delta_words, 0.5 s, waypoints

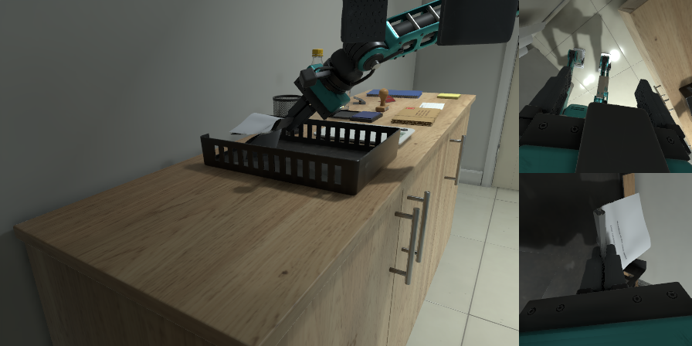R 60 172 779, -59 70 41, -58 -72 39, 7. L 79 -6 218, 0 100 0, -19 0 98, 94. Camera 987, -1 34 94, 100 3 0

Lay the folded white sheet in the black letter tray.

R right 29 down 45 near 21 tipaway 0 open 1 L right 0
